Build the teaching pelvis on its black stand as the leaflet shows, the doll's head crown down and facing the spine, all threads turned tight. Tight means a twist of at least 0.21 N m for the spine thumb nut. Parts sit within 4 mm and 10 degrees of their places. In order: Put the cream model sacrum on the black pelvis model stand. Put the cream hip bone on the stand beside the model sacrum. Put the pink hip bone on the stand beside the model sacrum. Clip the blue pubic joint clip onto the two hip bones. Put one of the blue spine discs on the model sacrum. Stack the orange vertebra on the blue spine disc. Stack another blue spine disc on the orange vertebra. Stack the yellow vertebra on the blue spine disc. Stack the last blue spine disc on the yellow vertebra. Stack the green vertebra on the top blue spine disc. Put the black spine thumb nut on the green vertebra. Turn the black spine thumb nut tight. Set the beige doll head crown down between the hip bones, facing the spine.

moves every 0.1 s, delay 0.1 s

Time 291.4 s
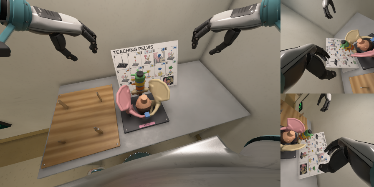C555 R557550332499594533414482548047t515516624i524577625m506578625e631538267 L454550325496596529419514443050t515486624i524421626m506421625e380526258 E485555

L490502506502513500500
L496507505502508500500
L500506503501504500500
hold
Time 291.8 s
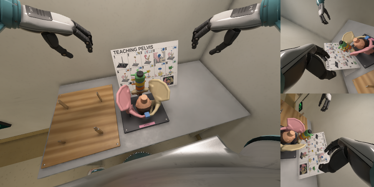C555 R557550332499594533414482548047t515516624i524577625m506578625e631538267 L450550328502594533409516461050t515486624i524421626m506421625e379530256 E485555

hold
hold
hold
hold
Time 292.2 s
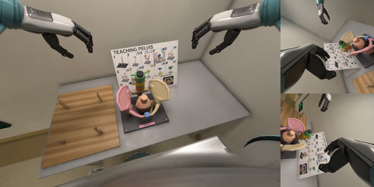C555 R557550332499594533414482548047t515516624i524577625m506578625e631538267 L450550328503594533409516461050t515486624i524421626m506421625e379531256 E485555

hold
hold
hold
hold
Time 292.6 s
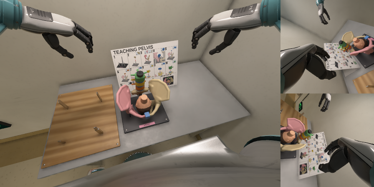C555 R557550332499594533414482548047t515516624i524577625m506578625e631538267 L450550328502594533409516461050t515486624i524421626m506421625e379531256 E485555

done
